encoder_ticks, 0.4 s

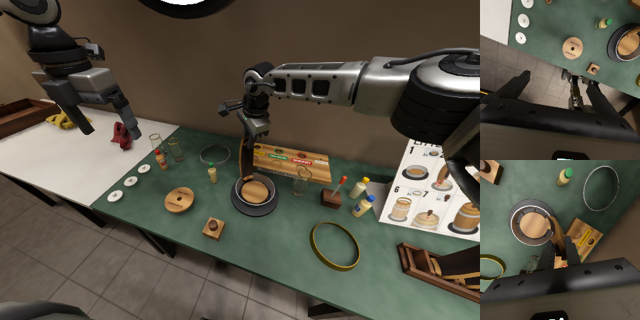R joints 100 -1 -107 59 -77 70 -67, 548 54 223, 16 11 -98, 80 57 20, 20. L joints -21 118 31 109 117 -89 32, 374 345 349, 0 0 -100, 0 -100 0, 110. Torso joints 468. Base. Camera 122 13 546, 72 12 -69, 16 -99 0
3187,2039,831,2725,1171,2848,1286,20,1813,3391,2405,3291,3382,1040,2407,110,468,0,0,2048

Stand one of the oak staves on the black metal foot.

3166,2037,823,2718,1164,2835,1283,0,1813,3391,2405,3292,3382,1040,2407,110,468,0,0,2048
